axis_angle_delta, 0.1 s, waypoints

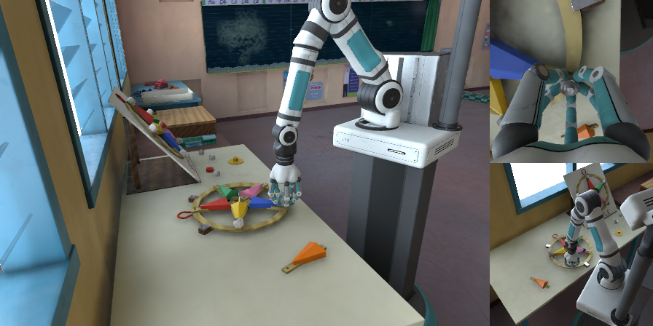R 380 -142 48, -1 0 -100, 7 100 0, 24, tips 0 -22 146, 17 -6 146, 10 15 146, -12 16 146, -22 -7 146. Base. Camera 1126 566 610, -58 -72 -37, -77 64 -5

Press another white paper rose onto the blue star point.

position: 0.0 0.1 -0.7; rotation: -0.52 -0.85 0.03 0.5; gripper: 0.9; thumb: 0.0 1.1 -0.5; index: -1.6 0.6 -1.0; middle: -0.9 -1.5 -1.0; ring: 1.0 -1.4 -0.9; little: 1.8 0.6 -1.0
base: 0.0 0.0 0.0
